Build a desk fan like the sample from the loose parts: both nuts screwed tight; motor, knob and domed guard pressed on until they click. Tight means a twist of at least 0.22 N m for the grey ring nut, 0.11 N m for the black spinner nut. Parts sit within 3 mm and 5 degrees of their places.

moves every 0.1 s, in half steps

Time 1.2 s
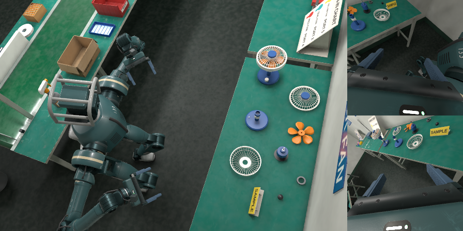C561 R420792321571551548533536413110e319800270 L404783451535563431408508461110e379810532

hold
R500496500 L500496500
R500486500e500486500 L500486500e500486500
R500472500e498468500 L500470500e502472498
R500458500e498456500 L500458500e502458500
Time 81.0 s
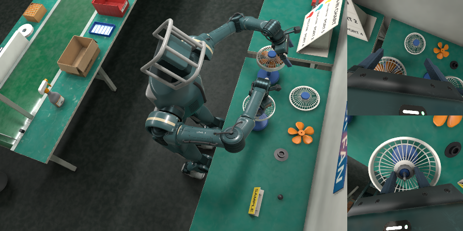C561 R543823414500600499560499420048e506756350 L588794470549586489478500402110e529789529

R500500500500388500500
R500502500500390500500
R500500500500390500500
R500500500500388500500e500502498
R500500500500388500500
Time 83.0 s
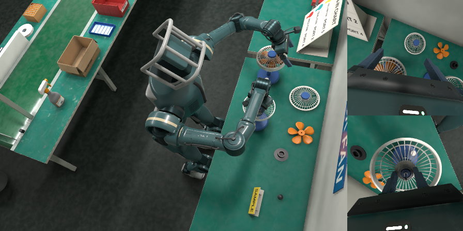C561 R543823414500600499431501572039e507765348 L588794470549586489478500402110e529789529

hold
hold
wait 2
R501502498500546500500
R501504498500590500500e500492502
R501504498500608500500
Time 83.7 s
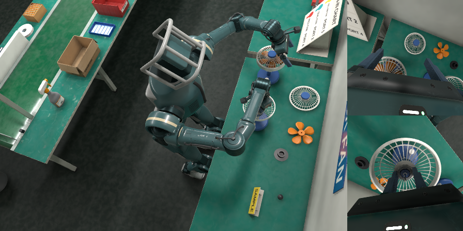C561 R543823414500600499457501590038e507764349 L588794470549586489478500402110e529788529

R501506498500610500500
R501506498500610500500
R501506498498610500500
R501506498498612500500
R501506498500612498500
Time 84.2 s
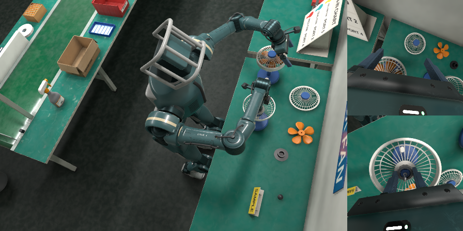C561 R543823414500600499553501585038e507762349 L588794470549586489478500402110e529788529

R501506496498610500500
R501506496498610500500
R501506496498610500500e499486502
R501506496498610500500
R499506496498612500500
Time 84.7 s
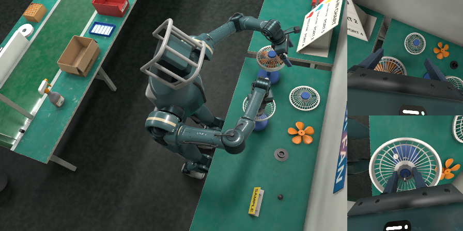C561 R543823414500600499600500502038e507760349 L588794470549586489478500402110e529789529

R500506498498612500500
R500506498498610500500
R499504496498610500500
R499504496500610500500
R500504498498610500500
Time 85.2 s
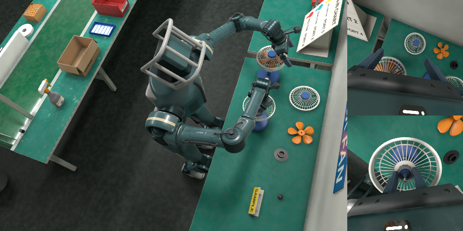C561 R543823414500600500555500417038e506757349 L588794470549586489478500402110e529789529

R500506498498612500500
R500504498498612500500
R500506498498610500500
R500506498498610500500
R500506498498610500500
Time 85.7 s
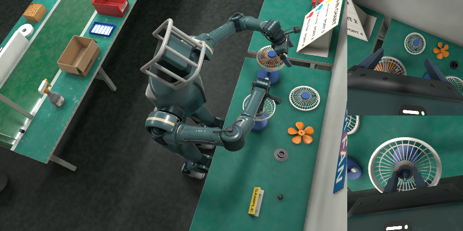C561 R543824414500600499458499409038e506754351 L588794470549586489478500402110e529789529

R500508498500610500500
R500508500500610500500
R500510500498606500500e497480511
R500510500500582500500
R500510500500556500500
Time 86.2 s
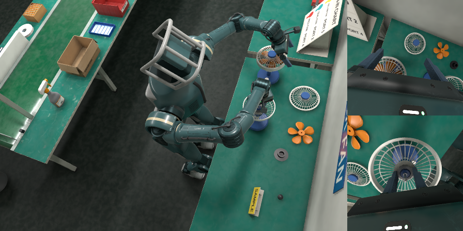C561 R543824414500600499402500478038e505749352 L588794470549586489478500402110e529789529

R500510500500530500500
hold
hold
R500506500
R500502500500504500514
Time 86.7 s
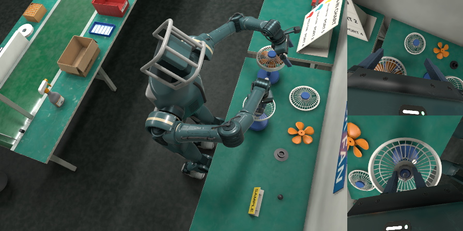C561 R543824414500600499401500489038e505748353 L588794470549586489478500402110e529789529

R500500500
hold
hold
R498500500500494500500
R500500500500456500500
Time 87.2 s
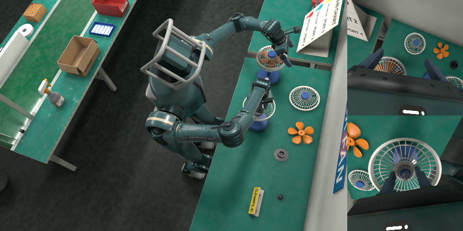C561 R543824414500600499401500489052e505748352 L588794470549586489478500402110e529789529

R500500500500412500500
R500502500500392500500
R500502500500396500500
R500500500500434500500
R500500500500474500500
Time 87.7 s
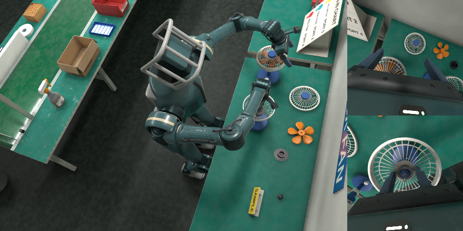C561 R543824414500600499439500421052e506753351 L588794470549586489478500402110e529789529

R500500500
hold
R500496500
R500480500
R500458500
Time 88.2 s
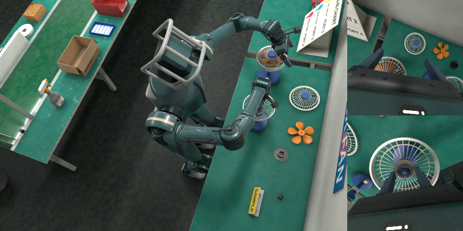C561 R543821414500600499439499420052e505752351 L588794470549586489478500402110e529789529

R504436499
R509424494498498499503
R525428483497488495500
R541440473494476491497
R555454463493468489500
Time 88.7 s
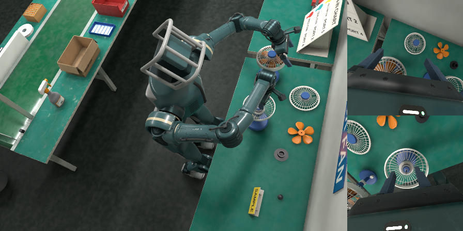C561 R549803410505600496449499414050e503744351 L588794470549586489478500402110e529789529

R563464457493466487497
R569476453492466486500
R569488453494468485500
R571500453496468485500
R570512453496466485497
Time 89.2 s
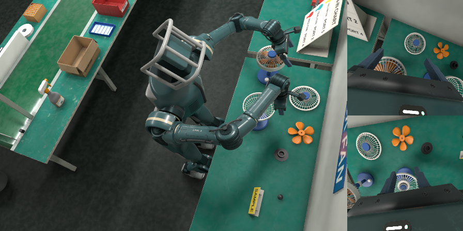C561 R568799398519598495478499402045e503745349 L588794470549586489478500402110e529789529

R564530459496466483507
R555548465497466482500
R546562472500466484500
R540568477500468484500
R531572484502468483500
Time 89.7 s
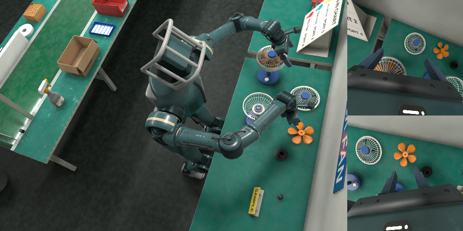C561 R581814390533594502509499400045e504755343 L588794470549586489478500402110e529789529

R526576487502466485496
R524578488504466484500e498546476
R523576492504468484496e494550477
R523576492504468484500e493556479
R524576496507468486500
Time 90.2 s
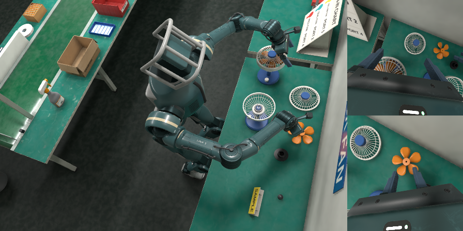C561 R587835388542589517539499408039e503769337 L588794470549586489478500402110e529788529

R527576499505474488500
R526572506504482491500
R523556509503490495500
R517538508
R510518506
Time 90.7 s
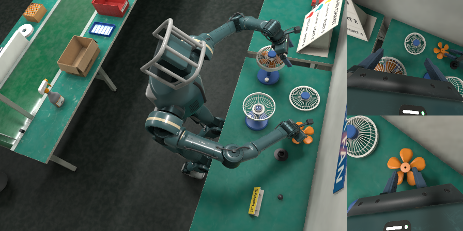C561 R592850389544586525550500413039e504782341 L588794470549586489478500402110e529788529

R503508503
hold
hold
hold
R509506502498494500500
R516516504500486500500
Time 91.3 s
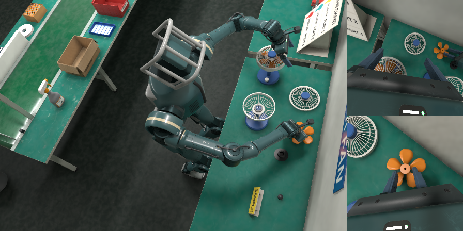C561 R594851390543586526552499415039e504783343 L588794470549586489478500402110e529788529

R517526510500486500500
R517528508500490500500
R515524509500494500500
R510520506
R505512505
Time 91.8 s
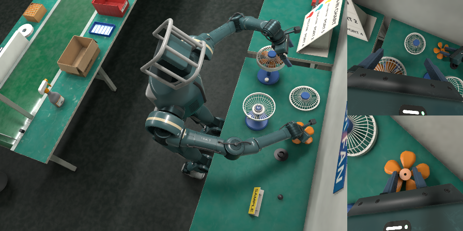C561 R597857392541586529558500419039e506789352 L588794470549586489478500402110e529788529

hold
hold
hold
R500500500500500500487
hold
hold
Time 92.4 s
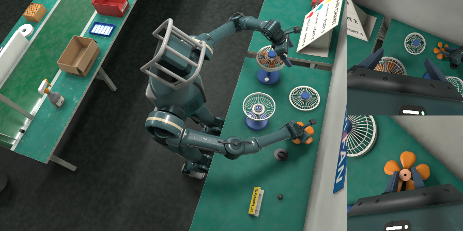C561 R598857392541586529558500419030e506790353 L588794470549586489478500402110e529788529

hold
hold
hold
R500480500
R498456500
R496430501500502498500
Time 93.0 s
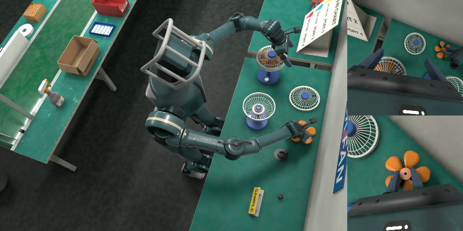C561 R598853392542586529558500419029e506787351 L588794470549586489478500402110e529788529

R490414502500506500500
R487402505500508500500
R486398508500506500500
R484398508500506500500
R482398509500508502500
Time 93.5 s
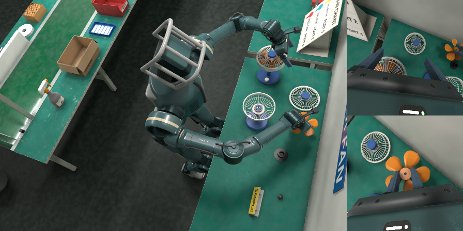C561 R594828393544586526553499415029e505771342 L588794470549586489478500402110e528788529

R474400513500508502500
R465406517500508500500
R448416524500508500500e480436478
R435428529500508500500e476438477
R423448536500506502500e476446479
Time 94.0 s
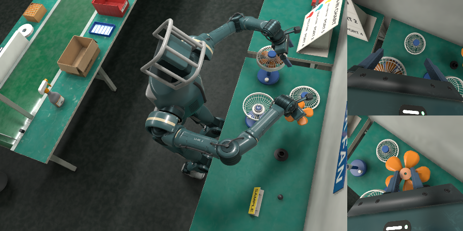C561 R583804398546586523546499411029e501755336 L588794470549586489478500402110e529789529

R415466540500506502500
R410482542500508500500
R406494543500508500500
R406502543500508502500
R408506542500506502500
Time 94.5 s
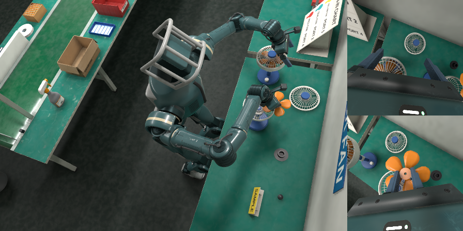C561 R559799409548586520539499408029e495744333 L588794470549586489478500402110e529788529

R421516537500506502500
R438528531
R462534520500502500500
R482532509500502500500e506504507
R494520501e503502503
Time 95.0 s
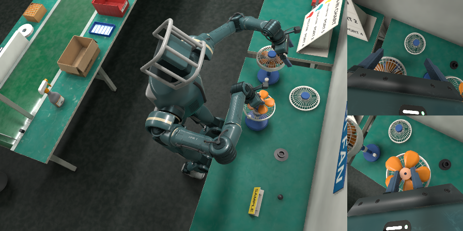C561 R545805415548586518536499407029e496743335 L588794470549586489478500402110e529788529

Re500500502
hold
R500500500
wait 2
R498508499500500502500
R495514495
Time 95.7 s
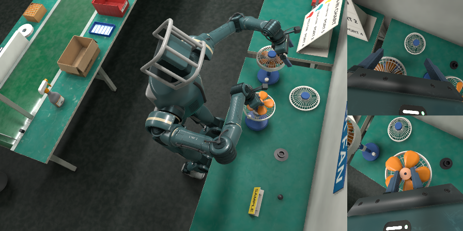C561 R544807415548586518536500407029e496743335 L588794470549586489478500402110e529788529

R497516495
R498514499
R500512500
R500510500
R500506500
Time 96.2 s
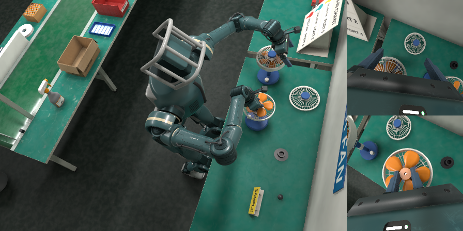C561 R544810415547586518536500407029e496745335 L588794470549586489478500402110e529788529

hold
hold
R500510500
R500522502
R500528502
R500524500
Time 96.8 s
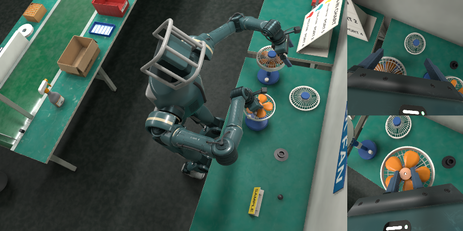C561 R544814415547586518536500407029e497747335 L588794470549586489478500402110e529788529

R500514500
hold
hold
R500502500500500500510
hold
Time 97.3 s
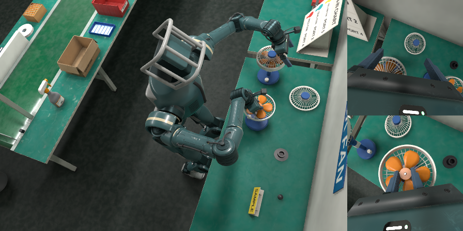C561 R544816415548586518536500407030e498748335 L588794470549586489478500402110e529788529

hold
hold
hold
hold
R491482496
R482462488500498500500
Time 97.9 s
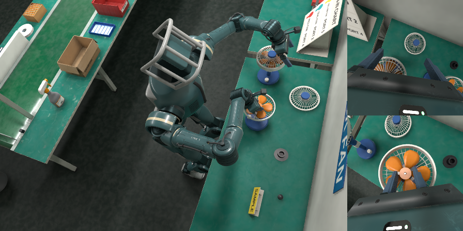C561 R543815415547586518536500407039e497748334 L588794470549586489478500402110e529788529

R483448473499494502500
R491448457498488507504e460476457
R502456442498480509500e454486448
R509470430496476509500
R513490414494472510500
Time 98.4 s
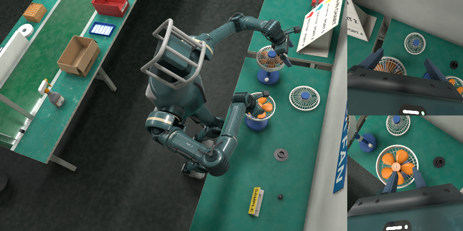C561 R542803402540589522548500412039e487744323 L588794470549586489478500402110e529789529

R514512403491470513503
R515528399491468513500
R516536401490468511500
R516542403488468511500
R514546403488468511500
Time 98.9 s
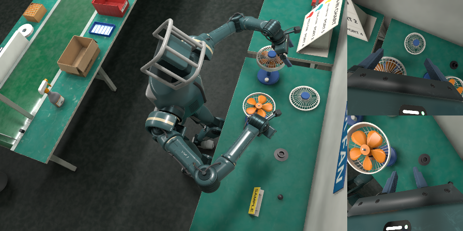C561 R545809379525594524569500427042e479754311 L588794470549586489478500402110e529789529

R514548403488466509500
R514548403487466507503e493524489
R516546403487468507500e497516495
R516546403486468508500
R516548401485468506500
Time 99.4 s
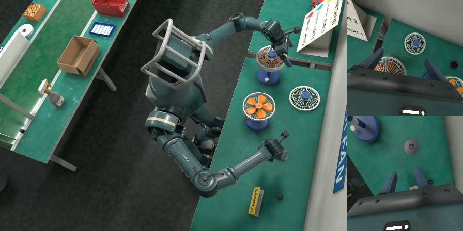C561 R550823350509598518589501454045e478761308 L588794470549586489478500402110e529789529

R516548403485468506500
R516546401485468504500
R518546402485466504505
R518548402484468502500
R517552407486468502500
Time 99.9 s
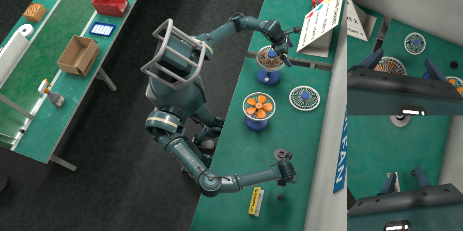C561 R555835324500600506598501482050e481767310 L588794470549586489478500402110e529789529

R515562422488474501500
R511568439490480501500
R508558467494488500500
R503542487
R501524498498500499503
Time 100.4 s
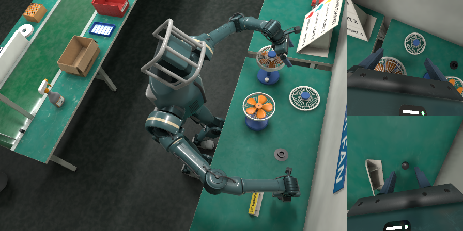C561 R557850311499600500600501497050e485776314 L588794470549586489478500402110e529789529

hold
R500500502500500500496
hold
hold
hold
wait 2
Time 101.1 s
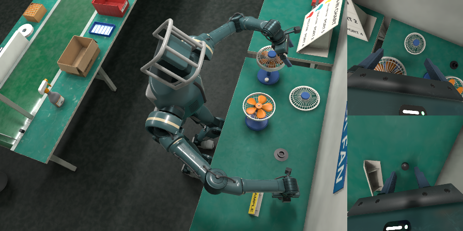C561 R557851311499600499600501497048e485776314 L588794470549586489478500402110e529789529

R500520500500502498500
R500542500
R500550500
R502540500
R500522500
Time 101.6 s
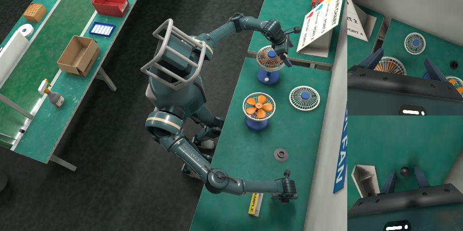C561 R557861311499600499600501496048e486781315 L588794470549586489478500402110e529789529

hold
hold
R500500500500500498464
hold
hold
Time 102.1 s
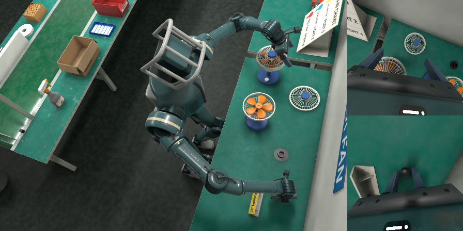C561 R557861311500600499600500497029e486781315 L588794470549586489478500402110e529789529

R500500500
hold
hold
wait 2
R499480502
R499458511500498500500
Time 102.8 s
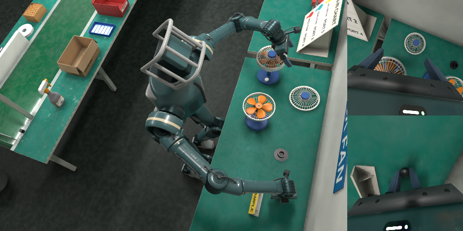C561 R557860311500600499600500497023e486780315 L588794470549586489478500402110e529789529

R496442534500488500500
R492438558500476502500e489456488
R491440577500470502500e494454493
R489446587500466502500
R489448592500466500500
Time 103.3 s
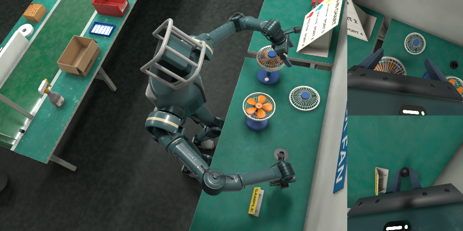C561 R555844326500600499598500517023e484770312 L588794470549586489478500402110e529788529

R487446594500466500500
R487446592500464500500
R489448592500464502500
R489448592500466502500
R489448594500466502500
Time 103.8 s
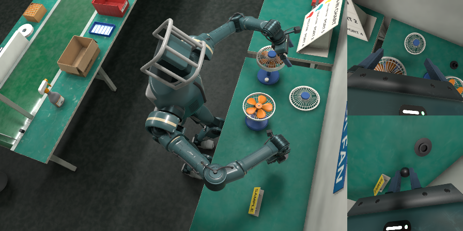C561 R552830351500600498588500548023e487762316 L588794470549586489478500402110e529788529

R487448594500464500500
R487448592500464500500
R487448592500466500500e526468539
R489448592502466500500e527468542
R489448592500466502500e528474546
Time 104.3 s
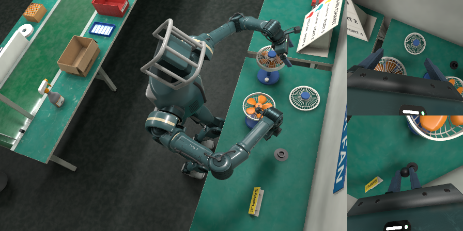C561 R548817373501600498570500571023e493755325 L588794470549586489478500402110e529789529

R489450594500464502500e530476552
R488454596500464500500e529474557
R488458596500466500500
R488466596500466500500
R489480592500468500500
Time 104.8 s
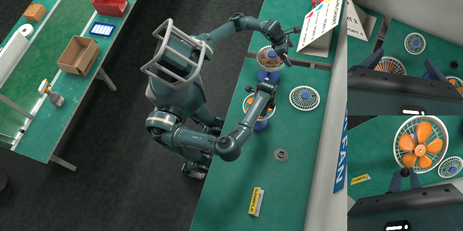C561 R545804401501600498541501591023e501749341 L588794470549586489478500402110e529788529

R489502577502474500500
R492522558502482500500
R496534534
R500536515
R500524502500500500500
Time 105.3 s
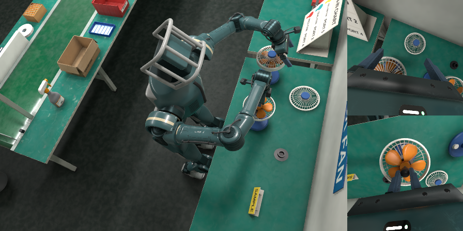C561 R543808414501600499528501596023e505751350 L588794470549586489478500402110e529788529

hold
hold
hold
hold
R498504500502500500500
R498510500
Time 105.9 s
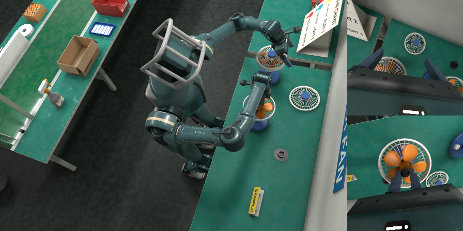C561 R543811415501600500528500596023e505752349 L588794470549586489478500402110e529788529

R498512500
R500510500
R500508500
R500506500
R500504500
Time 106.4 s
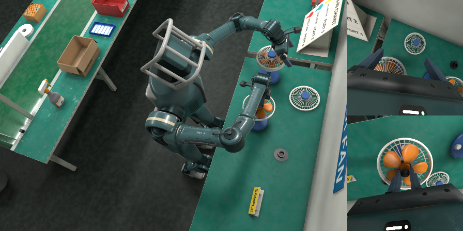C561 R543813414501600500528500596023e505753349 L588794470549586489478500402110e529788529

R499504502
hold
hold
R499504502502544500500
R499504502502590501500e497484503
R499504502502610501500
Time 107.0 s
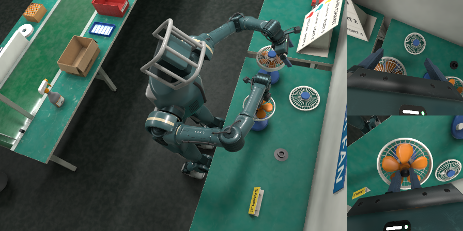C561 R543813414501600500564499577023e505752349 L588794470549586489478500402110e529788529

R499502504502612501500
R499502504502612501500
R499502504502612501500
R499504504502612501500
R499504504502612501500
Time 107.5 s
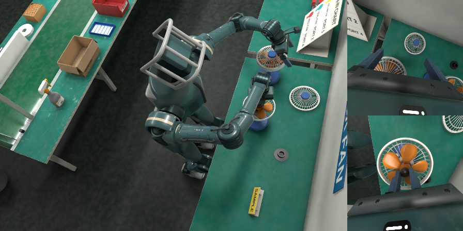C561 R543813414501600499599499486023e504748350 L588794470549586489478500402110e529788529

R501504504502612501500
R501504504502612501500e494478508
R501502504502612501500
R500504502502606501500
R500504502502582501500
